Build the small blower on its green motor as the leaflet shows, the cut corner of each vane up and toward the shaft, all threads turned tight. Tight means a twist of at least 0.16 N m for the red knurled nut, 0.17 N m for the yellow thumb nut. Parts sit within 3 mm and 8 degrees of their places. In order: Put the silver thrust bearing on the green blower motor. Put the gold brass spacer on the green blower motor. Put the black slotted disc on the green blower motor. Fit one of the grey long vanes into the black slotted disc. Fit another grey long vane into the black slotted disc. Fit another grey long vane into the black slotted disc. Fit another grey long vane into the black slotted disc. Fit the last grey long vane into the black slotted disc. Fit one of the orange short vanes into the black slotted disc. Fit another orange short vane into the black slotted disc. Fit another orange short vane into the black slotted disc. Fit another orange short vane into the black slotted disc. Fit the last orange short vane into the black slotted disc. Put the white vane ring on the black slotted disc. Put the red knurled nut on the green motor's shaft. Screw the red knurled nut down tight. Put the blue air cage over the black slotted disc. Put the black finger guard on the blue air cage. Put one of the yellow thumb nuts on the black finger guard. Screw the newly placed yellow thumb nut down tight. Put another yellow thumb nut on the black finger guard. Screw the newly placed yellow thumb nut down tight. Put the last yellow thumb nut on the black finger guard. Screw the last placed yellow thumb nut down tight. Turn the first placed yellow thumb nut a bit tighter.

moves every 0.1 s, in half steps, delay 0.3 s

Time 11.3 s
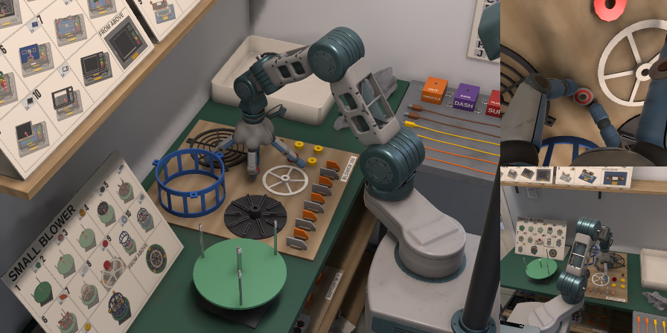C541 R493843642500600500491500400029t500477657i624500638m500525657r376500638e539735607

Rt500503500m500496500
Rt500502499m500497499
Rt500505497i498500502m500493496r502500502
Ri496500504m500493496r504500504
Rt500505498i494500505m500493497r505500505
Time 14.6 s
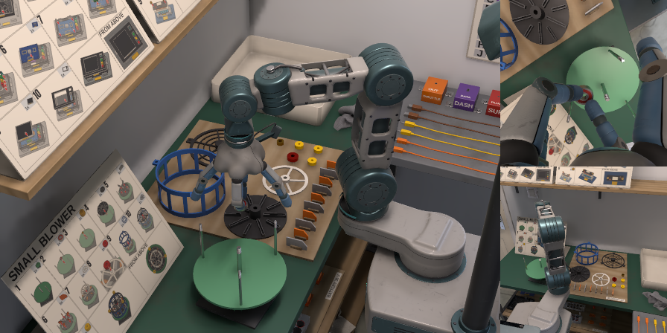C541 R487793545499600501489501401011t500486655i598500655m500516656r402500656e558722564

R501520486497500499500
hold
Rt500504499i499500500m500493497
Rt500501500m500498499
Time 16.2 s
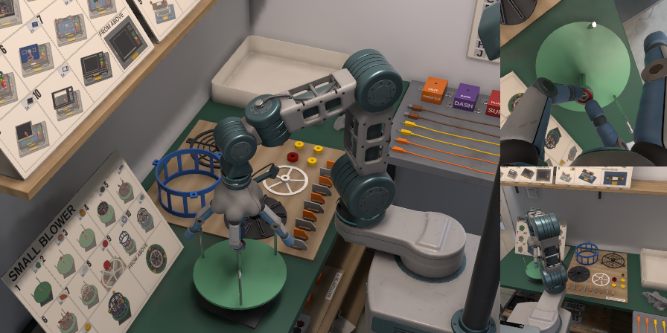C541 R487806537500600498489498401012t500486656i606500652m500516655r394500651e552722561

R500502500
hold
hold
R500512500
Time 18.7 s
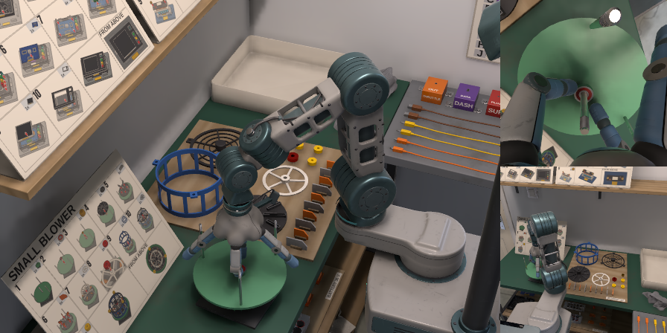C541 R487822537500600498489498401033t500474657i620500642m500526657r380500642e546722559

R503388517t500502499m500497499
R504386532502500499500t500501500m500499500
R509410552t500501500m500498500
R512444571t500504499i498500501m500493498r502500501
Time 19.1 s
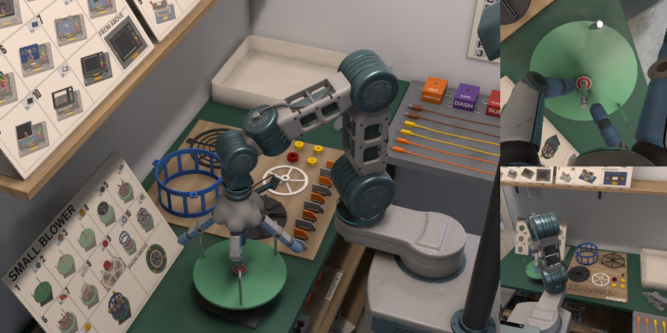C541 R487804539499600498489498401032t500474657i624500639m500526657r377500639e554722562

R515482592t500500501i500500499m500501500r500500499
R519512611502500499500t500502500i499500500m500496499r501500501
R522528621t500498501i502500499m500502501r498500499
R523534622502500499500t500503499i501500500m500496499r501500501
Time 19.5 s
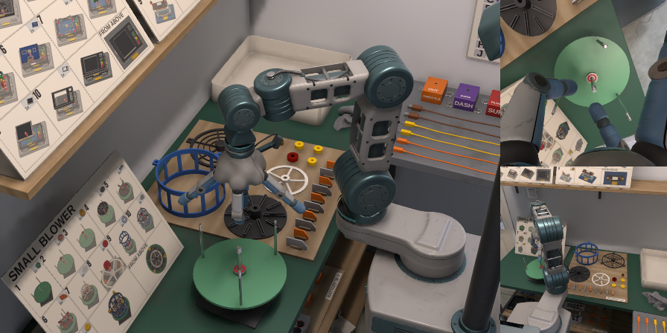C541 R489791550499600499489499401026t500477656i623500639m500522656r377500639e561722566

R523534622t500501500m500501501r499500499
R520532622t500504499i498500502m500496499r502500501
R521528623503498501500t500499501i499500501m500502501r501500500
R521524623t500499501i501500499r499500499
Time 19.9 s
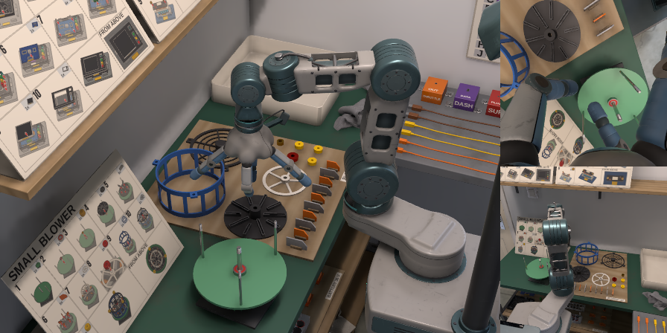C541 R494797576500600499490499401025t500477657i624500638m500521656r377500639e565722573

R522522625r498500499
R521522623i501500499r499500500
R521522623r499500500
R521524623
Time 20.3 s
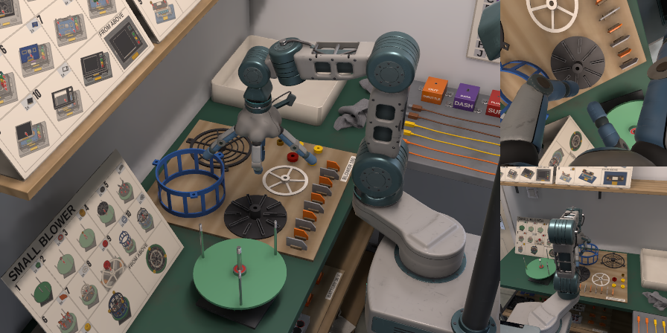C541 R498803603500600499491499400026t500477658i623500639m500522657r377500639e564722580

R521526623
R521528623
R520534622
R519540620
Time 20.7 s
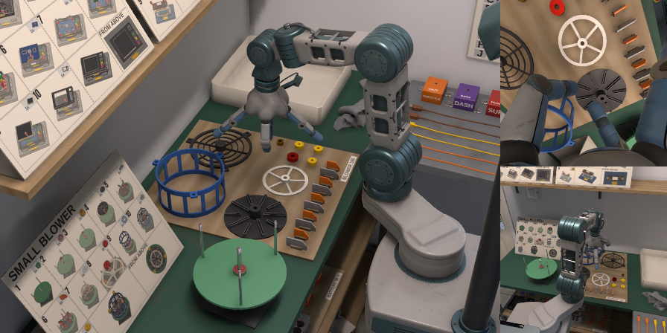C541 R503808629500600499491499400027t500477658i624500638m500523657r376500638e560724592

R518550614502500499500
R517564608
R511580585
R508592560
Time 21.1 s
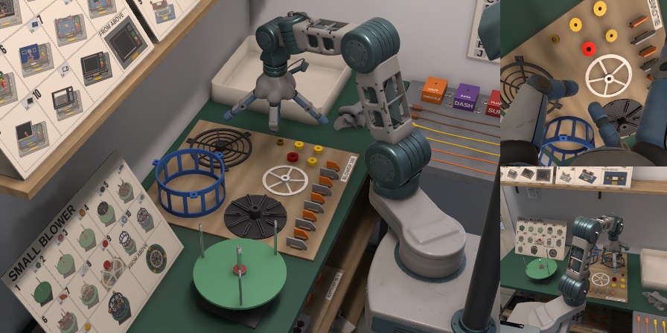C541 R508816655500600499491499400027t500477658i624500638m500523657r376500638e554730608

R502582533
R498560513
R496532500
hold
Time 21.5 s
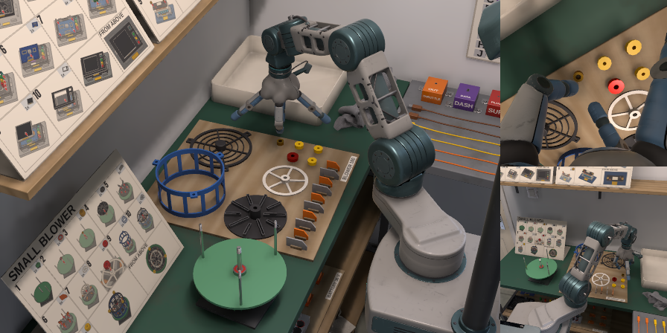C541 R511833672501600499491499400027t500477658i624500638m500523657r376500638e550739621

hold
R499500498
hold
hold
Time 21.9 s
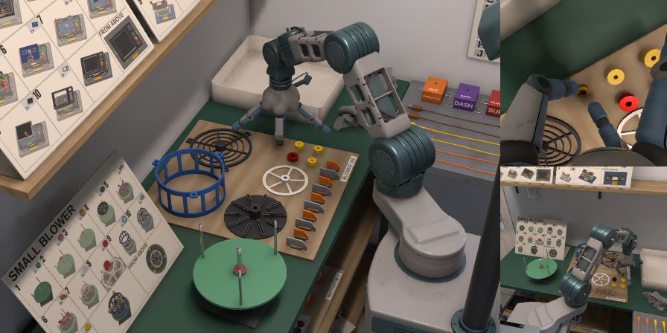C541 R511839672500600500491500400027t500477658i624500638m500523657r376500638e549740621

R500510500
R500520500
R500526500
R500524500501500502500
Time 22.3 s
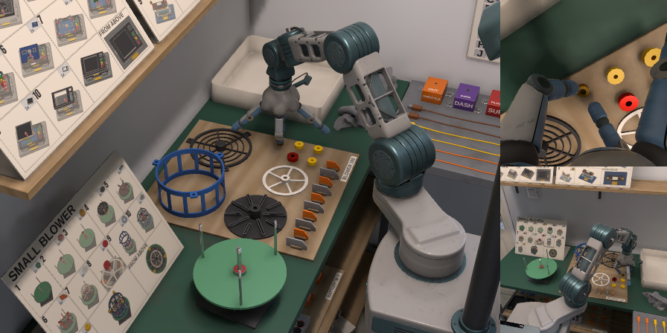C541 R511841672500600500491500400027t500477658i624500638m500523657r376500638e549741622

R500514500
Rt500506500m500496501
Rt500505500
R499504498t500505500m500495500
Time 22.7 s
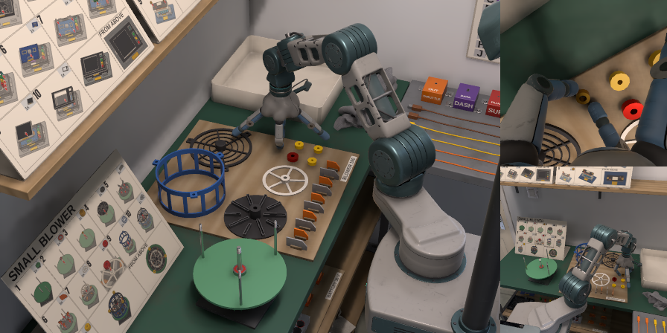C541 R511844672500600500491500400026t500478657i624500638m500523657r376500638e548742623

Rt500505500m500494500
Rt500505500
Rt500502499m500497499
Ri497500503m500497497r502500502
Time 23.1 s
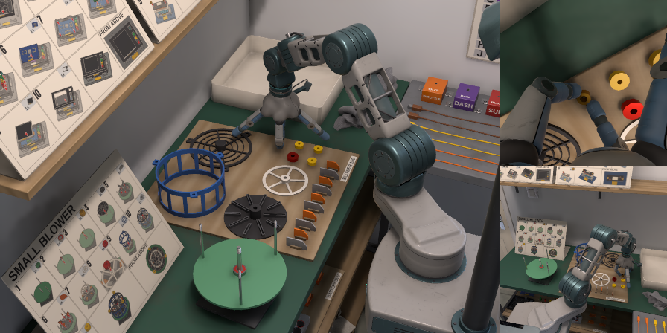C541 R511844672500600500491500400016t500484658i624500638m500518658r376500638e548742623

Ri496500504r503500503
Rm500497498r504500503
R500498500
R500490500r503500502
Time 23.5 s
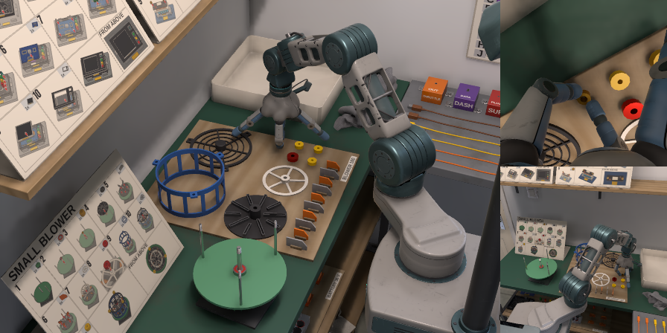C541 R511844672500600500491500400015t500484657i622500640m500519657r377500639e548742623

R499476498r504500503
R498462492
R493446467
R490436437
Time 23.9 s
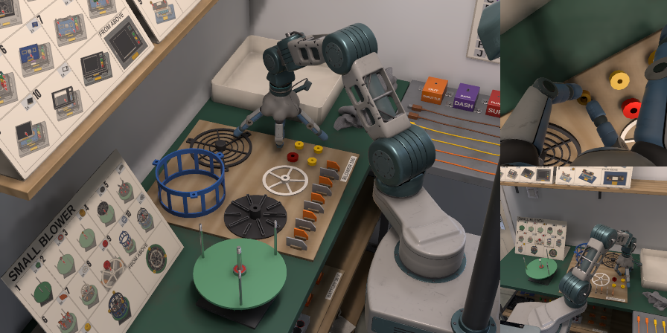C541 R511842672500600500491500400016t500484657i620500642m500518657r381500642e549741622

R485432412
R483434397
R481440389
R479442385
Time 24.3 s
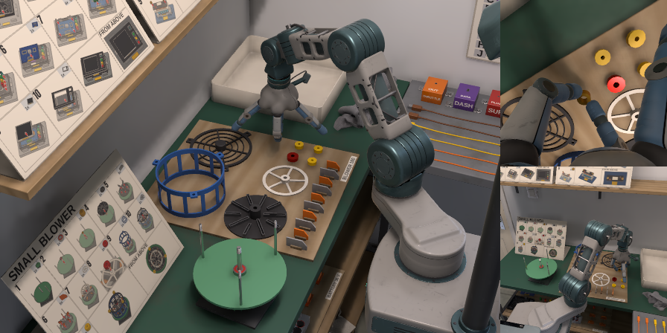C541 R509829660499600501491501400016t500484657i620500642m500518657r383500644e552732611

R479446385
R481448384
R480450383
R479452381
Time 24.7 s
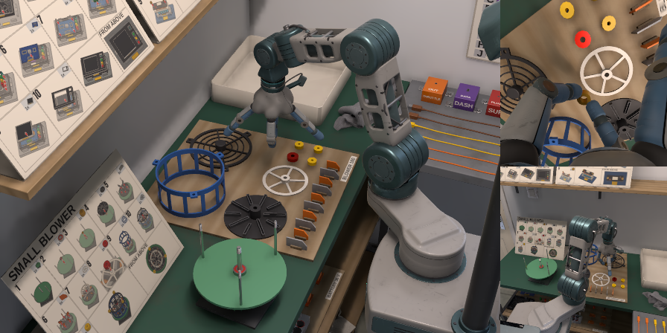C541 R504815633499600501491501400016t500484657i620500642m500518657r383500644e557725594

R479454381
R479456381
R478458379497502499500
R478462379
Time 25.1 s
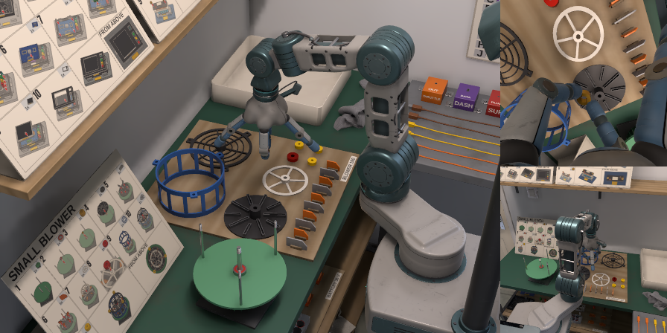C541 R500806611499600501491501400016t500484657i620500642m500518657r383500644e563722581

R477464378
R477466378
R478472375
R478478375
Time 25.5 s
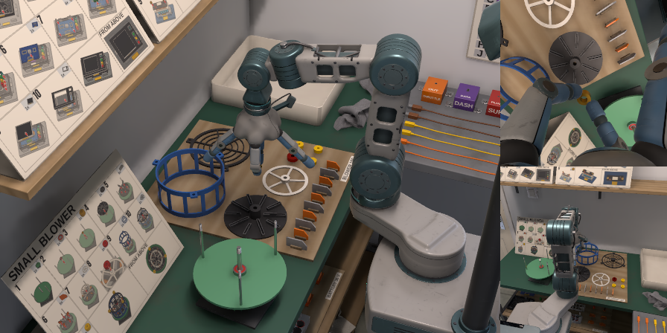C541 R495798586499600501490501401016t500484657i620500642m500518657r383500644e566722573

R478484375
R476492376
R478506384
R482520398
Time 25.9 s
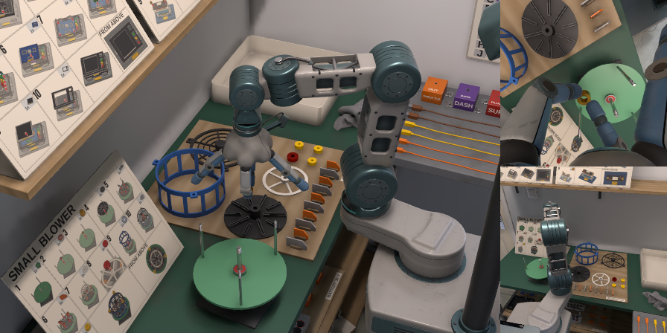C541 R490793559499600501489501401016t500484657i620500642m500518657r383500644e562722567

R489530435
R494532469
R498520492
hold
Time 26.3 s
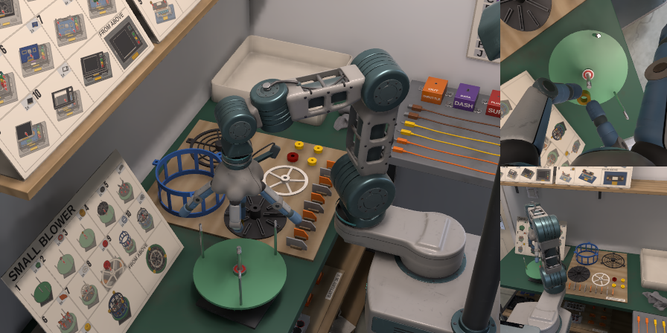C541 R487796538500600501490501401016t500484657i620500642m500518657r383500644e555722560

hold
R501500502
R500502500
R500512500504500500500
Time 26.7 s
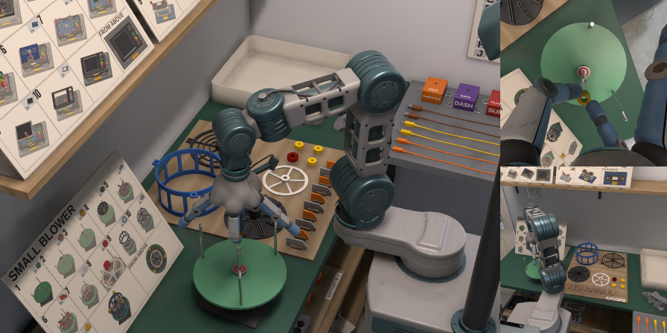C541 R486799537500600500490500401016t500484657i620500642m500518657r383500644e554722560

R503524501509500500500
R503532501509500500500
R501532502
R498522501
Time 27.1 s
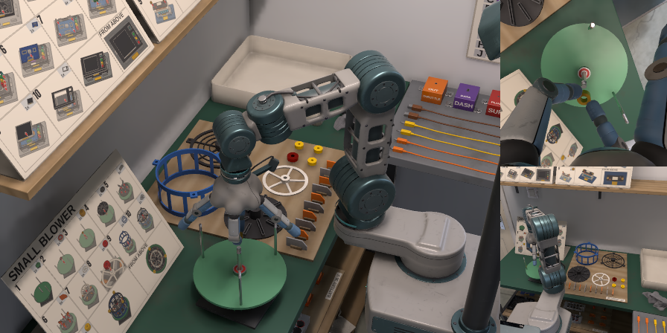C541 R486801537500600503490503401016t500484657i620500642m500518657r383500644e553722559

R500512500
R500508500
R500508500
R500508500
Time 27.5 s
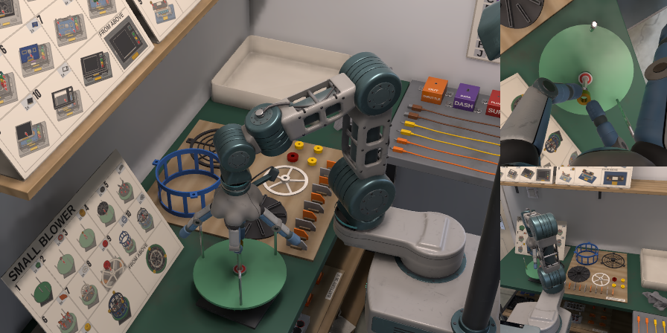C541 R487807537500600505490505401016t500484657i620500642m500518657r383500644e551722558

R500508500
hold
R501502502
hold
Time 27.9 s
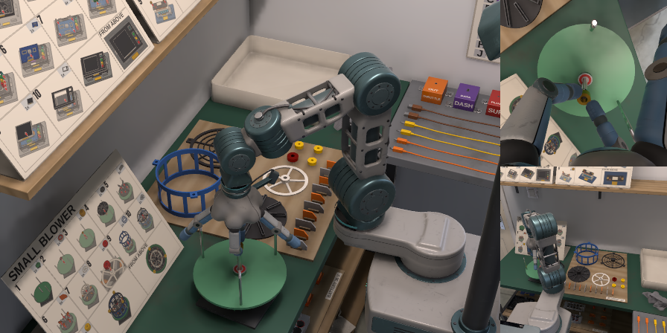C541 R486808537500600505490505401016t500484657i620500642m500518657r383500644e551722558

hold
R500510500
R500524500
R500540500
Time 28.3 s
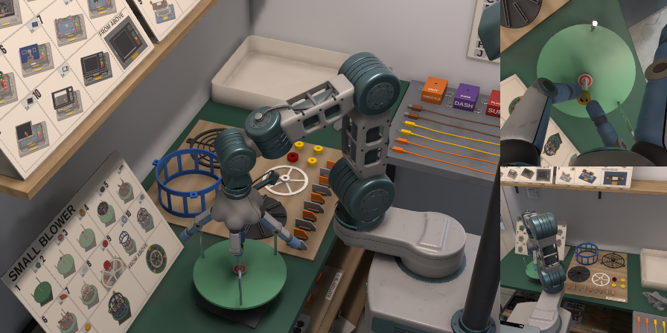C541 R487809537500600505490505401016t500484657i620500642m500518657r383500644e551722558

R500552500
R500550500
R500542500
R501530502
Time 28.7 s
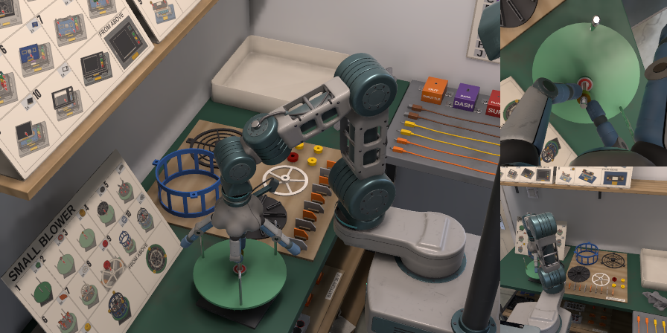C541 R487818537500600505490505401016t500484657i620500642m500518657r383500644e548722557

R500518500m500498500
Rt500501500m500499500
Rt500499500m500501500
Rt500497500m500503500
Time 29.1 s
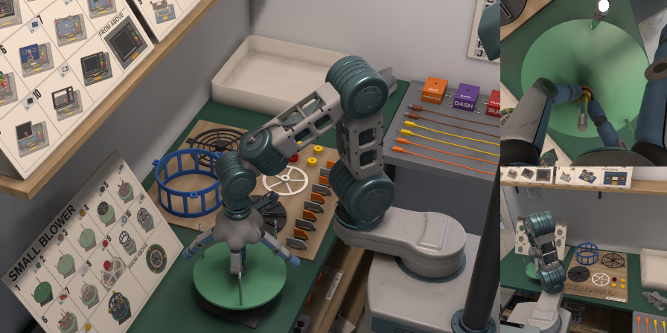C541 R486824537500600505490505401016t500484657i620500642m500519657r383500644e545722556

Rt500496500m500504500
Rt500495500m500503500r499500499
Ri502500498m500501500r496500497
Ri503500497r494500496
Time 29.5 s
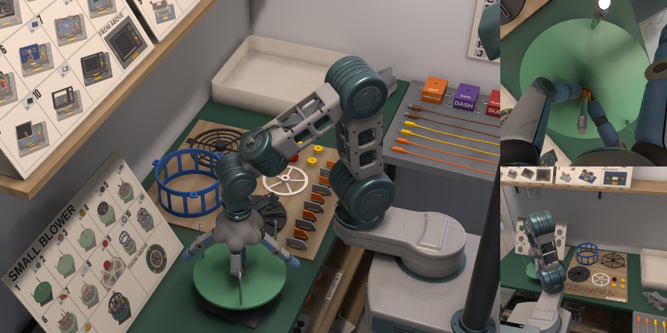C541 R487824537500600505490505401021t500481658i620500642m500521658r383500644e545722556

R500498500r495500496
R500482500i503500498r497500497
R501460502r498500498
R502426508498500501500
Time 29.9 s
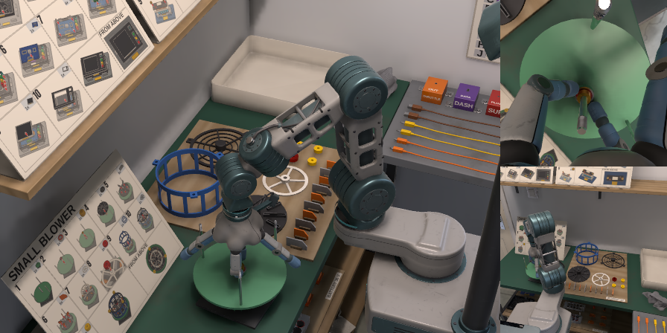C541 R487823537500600505490505401026t500478658i622500640m500522658r378500640e545722556

R501402518496500500500t500494500i501500499m500506500
R504408537493496499500
R506432556495492498500
R509468582496480497500
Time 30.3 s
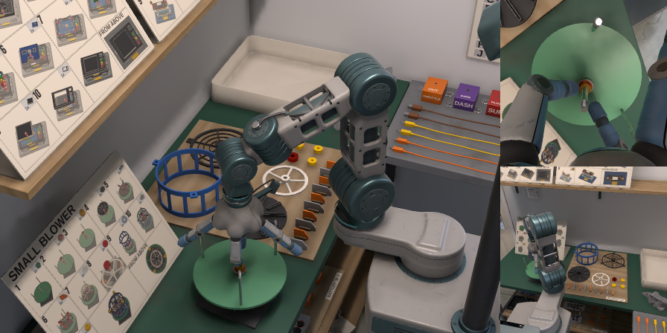C541 R487809539499600503490503401028t500476658i624500639m500523658r376500639e552722559

R512502603497468499500
R513526617499462498500
R515536620500458500500
R514544618500458500500
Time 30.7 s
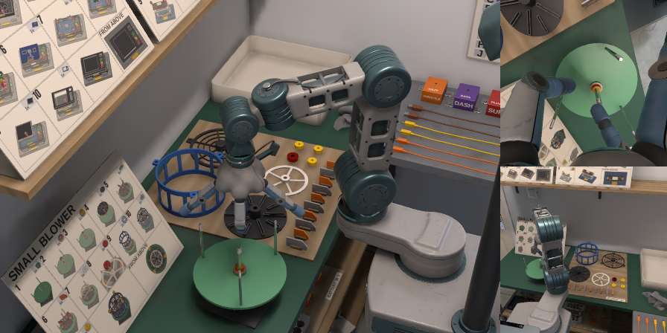C541 R489802558500600500508500400038t500472658i624500638m500528658r376500638e559722567

R515548617500464500500
R513558614503478501500
R512572603
R509586577
